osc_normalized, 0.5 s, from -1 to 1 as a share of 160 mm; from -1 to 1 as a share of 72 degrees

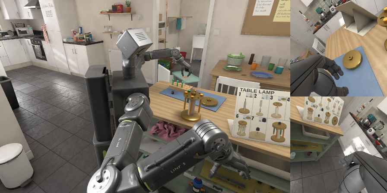R 313 -473 1024, 0 0 -100, 100 0 0, 81, tips 13 -10 103, 18 89 104, 3 90 105, -11 90 102, -24 88 86. L 529 402 1036, 1 -2 -100, -89 45 -2, 25, tips 13 -21 105, 20 -58 105, 6 -58 105, -8 -34 55, -18 -33 50. Base. Camera 10 -772 1476, 14 88 -45, 99 -16 -1

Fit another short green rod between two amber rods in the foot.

[0.000, 0.002, 0.001, 0.000, 0.000, 0.000, -1.00, 0.000, 0.000, 0.000, 0.000, 0.000, 0.000, 0.000, 0.000, 0.000, 0.000, 0.000, 0.000, 0.000, 0.000, 0.000, 0.173, 0.625, -0.304, 0.002, 0.011, 0.198, 0.40, 0.000, 0.000, 0.000, 0.000, 0.000, 0.000, 0.000, 0.000, 0.000, 0.000, 0.000, 0.000, 0.000, 0.000, 0.000, 0.000, 0.000, 0.000]
